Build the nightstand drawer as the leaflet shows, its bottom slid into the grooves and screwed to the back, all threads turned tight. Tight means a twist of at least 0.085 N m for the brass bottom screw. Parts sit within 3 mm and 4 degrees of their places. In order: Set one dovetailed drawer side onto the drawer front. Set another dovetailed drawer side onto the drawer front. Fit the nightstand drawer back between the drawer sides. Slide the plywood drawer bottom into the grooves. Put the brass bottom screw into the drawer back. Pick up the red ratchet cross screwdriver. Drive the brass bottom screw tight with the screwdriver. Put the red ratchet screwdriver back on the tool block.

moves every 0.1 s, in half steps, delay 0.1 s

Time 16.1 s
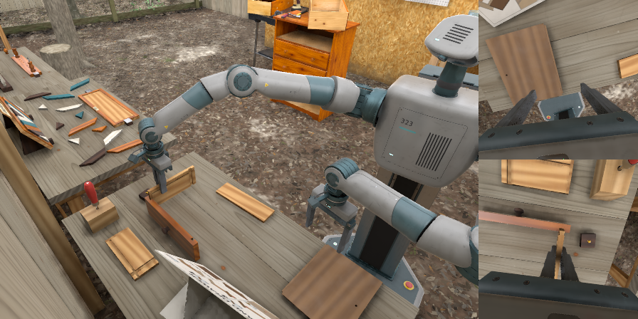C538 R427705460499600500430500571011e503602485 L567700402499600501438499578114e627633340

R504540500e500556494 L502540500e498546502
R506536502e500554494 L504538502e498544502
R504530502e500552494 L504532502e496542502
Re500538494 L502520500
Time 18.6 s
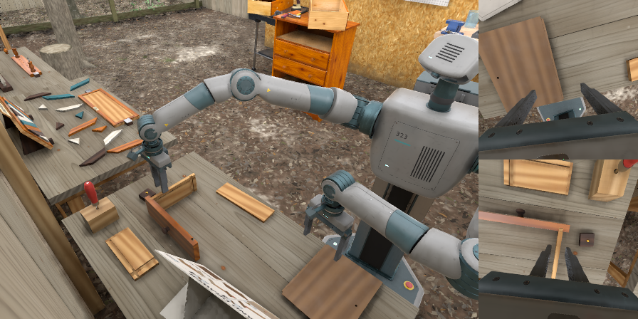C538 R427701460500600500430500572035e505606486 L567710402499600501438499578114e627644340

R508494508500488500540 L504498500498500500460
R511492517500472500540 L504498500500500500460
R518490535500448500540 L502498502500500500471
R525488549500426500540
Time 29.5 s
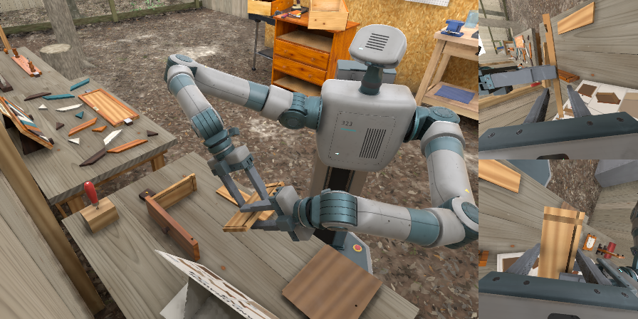C538 R512660400549581467567441455089e451602503 L506658388433559545549581468045e632644371

hold
R502498502
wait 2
L502498502500500500460
R502498502 L502498502500500500460
L504498502500500500460
hold
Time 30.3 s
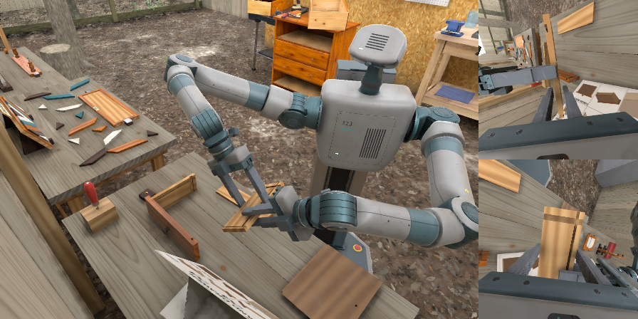C538 R512661400549581467567441455089e451602503 L505658388433559545549581468011e631644371

L504496502
hold
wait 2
R502498500500500500526
hold
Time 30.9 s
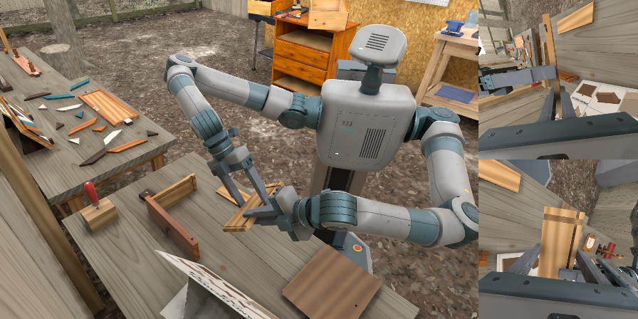C538 R512661400549581467567441455097e451602503 L506658388433559545549581467012e632644371

R502498502
hold
R498490506
R491478513
R478456527502500506500
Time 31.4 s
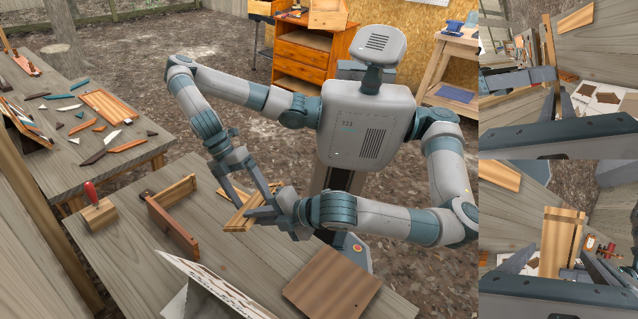C538 R512660400549581468567441455115e451603503 L506658388433559545549581468012e632644371

R465434548509500513500e512474529 L504498500
R456418573518500527500e524446533 L515504491498500494500
R454410597526500540500e538416532 L537514476493498484500
R453410611533500548500e550398529 L563526454486496471500
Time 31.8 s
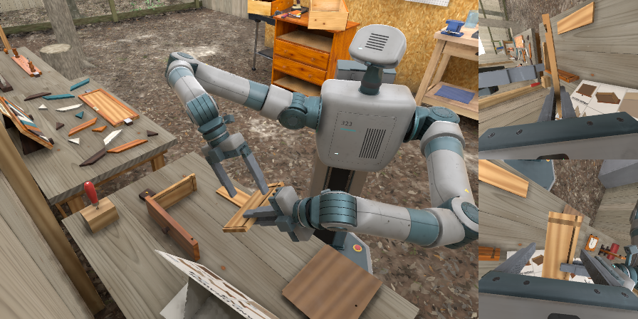C538 R506652407544585471571447453115e452600508 L506659388433559545550581467012e632643371

R455410615535500552500 L592538430477494457500
R460422603533500548500 L611550413473492448500
R469438582526500538500 L624554402468490442500
R479460555520500525500 L628554398468488440500
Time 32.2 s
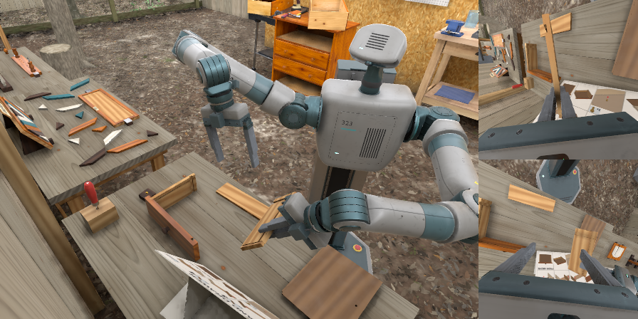C538 R498637424519597487581477446115e461584514 L519665378446576536566565461012e636635370

R490478529 L630552396466488440500
L628550400466488440500
L626546402466488442500
L611538415469488450500
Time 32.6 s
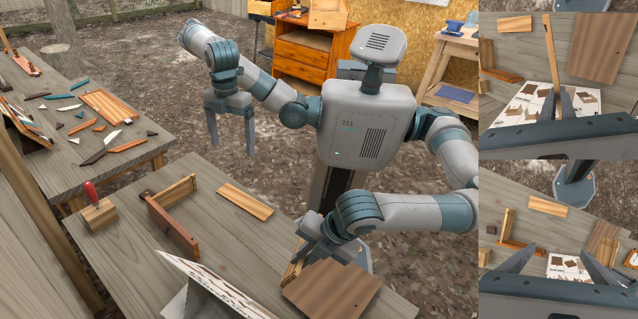C538 R495632431508600495583491445115e465577515 L542675358478596515587526458012e639622370

L588528435476490461500
L558516458482494475500
L531506478
hold
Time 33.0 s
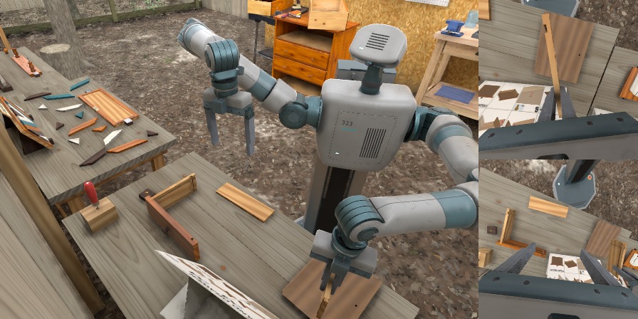C538 R495632431508600495583491445115e465577515 L555680348498600502592503460012e639619371

hold
hold
B500499499
B497494491
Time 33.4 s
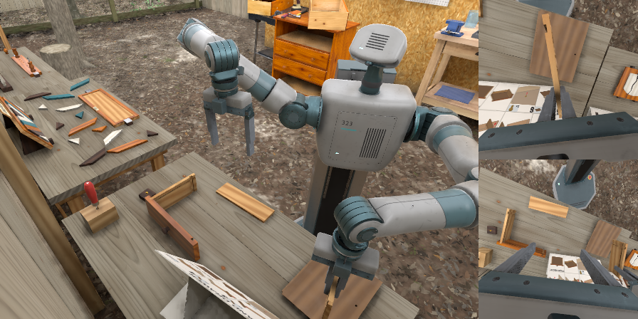C538 R495632431508600495583491445115e465577515 L557680347500600500592500460012e639618371

B491484476
B485473459
B479463445
B475457435
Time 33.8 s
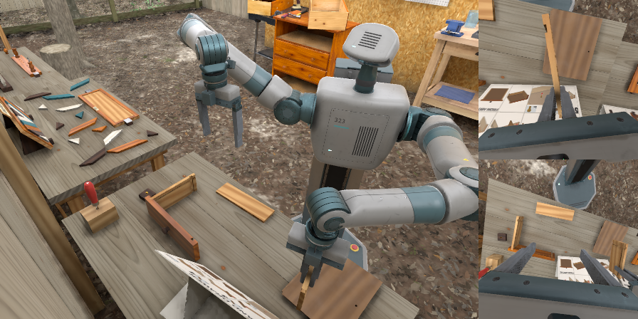C538 R484632446507600495578492438115e461577529 L538681357499600501588501453012e626618374

B473454430
L504498502 B473455430
B475458435
B479464445
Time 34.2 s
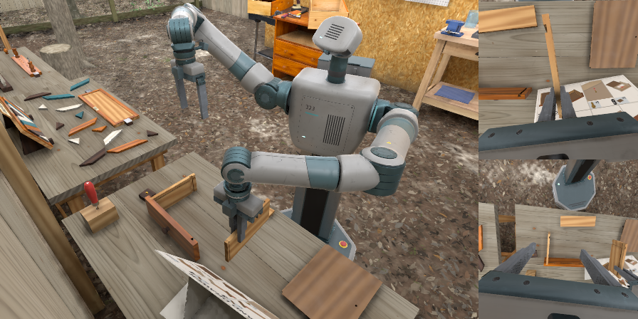C538 R457633495506600493562490422115e454577584 L491680397500600500576500435012e577618394

B485473458
B491485475
hold
hold
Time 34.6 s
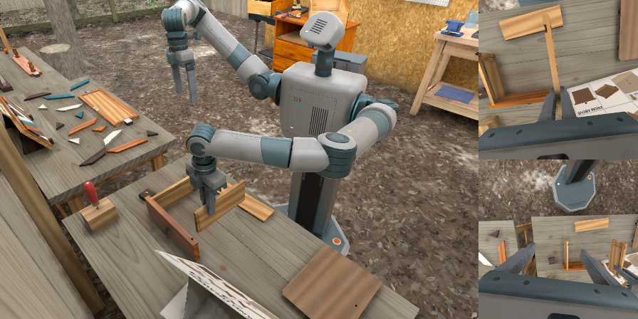C538 R451632514506599492556490418115e455577601 L476680413500600499570499429012e562618403

hold
hold
hold
hold
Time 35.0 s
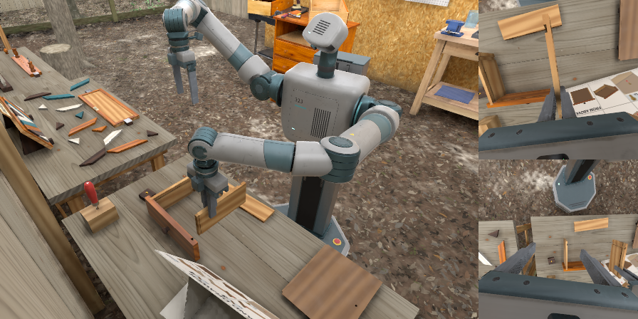C538 R451632513505600493556491418115e455577602 L477681412500600500570500429012e562618403

hold
hold
hold
hold
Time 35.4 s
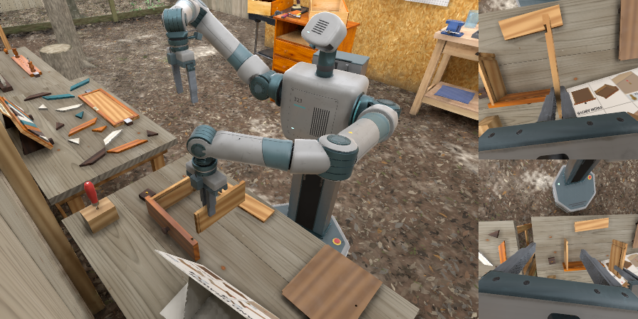C538 R451632513505600493556491418115e455577602 L477681412500600500570500429012e562618403

hold
hold
L498506502
L492516504
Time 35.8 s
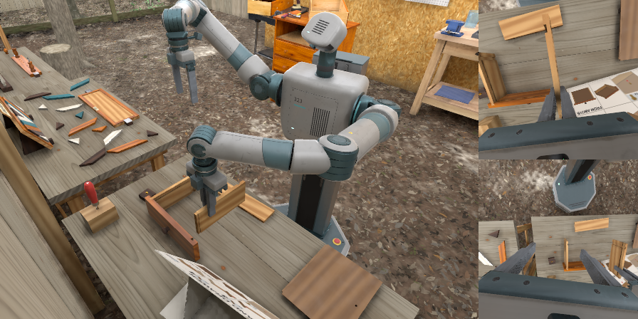C538 R451632513506600492556491418115e455577602 L477681412500600500570500429012e562618403

L482530507500502500500
L475538512
L475538512
L481530509
